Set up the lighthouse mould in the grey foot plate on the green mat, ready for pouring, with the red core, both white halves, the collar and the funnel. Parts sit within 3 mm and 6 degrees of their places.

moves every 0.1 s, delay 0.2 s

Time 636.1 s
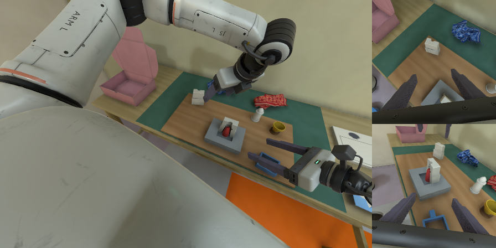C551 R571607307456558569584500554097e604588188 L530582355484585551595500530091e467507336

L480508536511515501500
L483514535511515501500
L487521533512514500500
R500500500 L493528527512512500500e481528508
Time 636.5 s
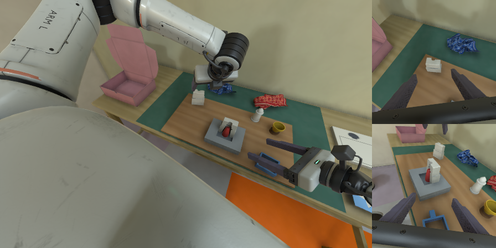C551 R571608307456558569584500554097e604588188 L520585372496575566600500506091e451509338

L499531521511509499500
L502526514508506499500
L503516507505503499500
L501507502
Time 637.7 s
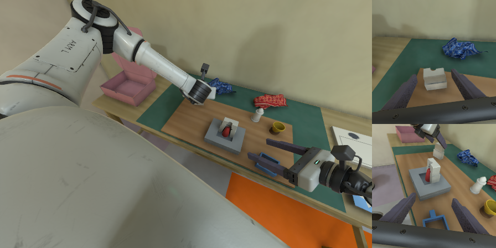C551 R571608307456558569584500554097e604588188 L519606387509561578599500488091e450526342

L501504502
hold
hold
L500500500
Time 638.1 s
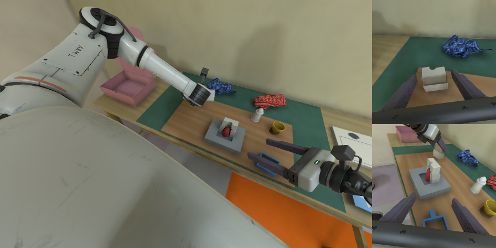C551 R571608307456558569584500554097e604588188 L519610389509561578599500488083e451527342

hold
hold
L500500500500500500492
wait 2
L500496498500500500504
L500490496e498491499
L499479489498501500500e492485498
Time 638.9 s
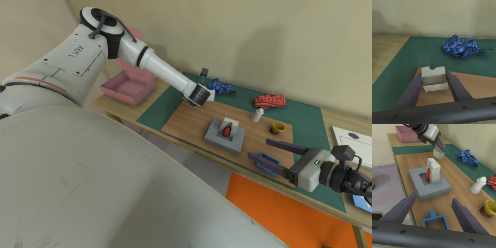C551 R571608307456558569584500554097e604588188 L519610389509562578599500488060e450527342

L499473478495502501500e487482497
L499471468494503501500e489480495
L502474459494504501500e492481495
L505479454495504501500e501484496
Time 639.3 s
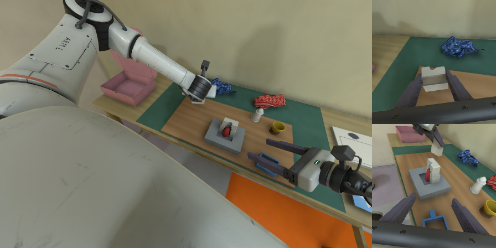C551 R571607307456558569584500554097e604588188 L519599380511566574599500485060e446519341

L509485451497505501500e510488498
L512491450499505501500e520491499
L514494449500505500500e528493498
L516496450500506500500e534495496
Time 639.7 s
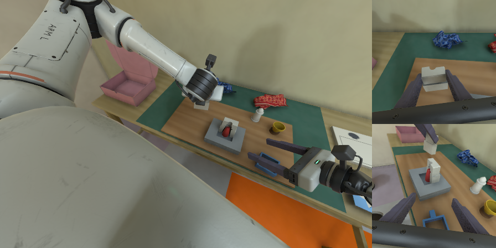C551 R571608307456558569584500554097e604588188 L522592359515570570598501478060e450514340

L517499450501506500500e540496495
L519500451502506499500e545500493
L520502452503506499500e549503490
L523507458503507499500e549507487
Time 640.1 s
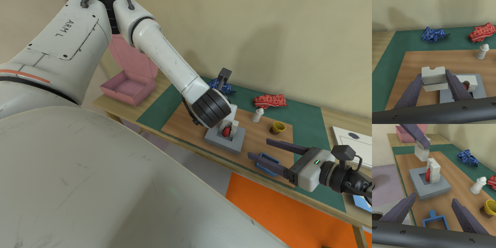C551 R571607307456558569584500554097e604588188 L530591336522569569595500469060e467512337

L527512467504508498500e545511486
L526515484505507498500
L521517500504506498500
L513513507502504498500
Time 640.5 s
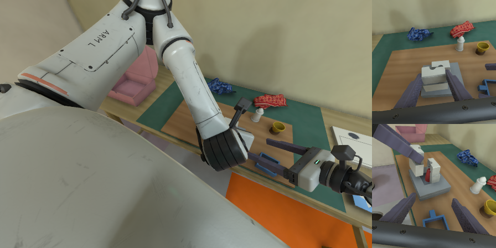C551 R571608307456558569584500554097e604588188 L541596323531563571591501460060e486517332

L506507508501502499500
L502502505501501500500
hold
L500499500
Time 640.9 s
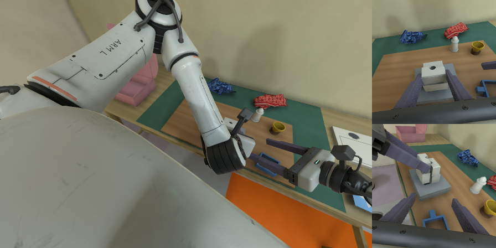C551 R571608307456558569584500554097e604588188 L545600325535561571590500456060e487519332

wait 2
L501500502
L502501505500500499500
L502501505
L501502503
